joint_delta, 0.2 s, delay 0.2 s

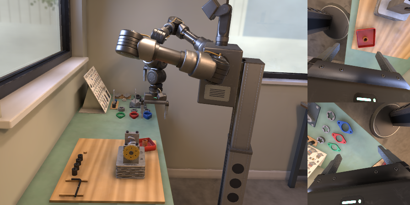R joints 120 32 -113 124 -71 17 -67, 446 -219 1146, 0 0 -100, -92 39 0, 110. L joints 106 21 -112 142 -69 -3 134, 344 166 1052, 1 0 -100, 96 27 1, 110. Torso joints 849. Base. Camera 88 1431 1533, 19 -93 -30, -97 -22 6

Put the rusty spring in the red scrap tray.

R501504500505500498501500 L623443390520650517519501 B500500500
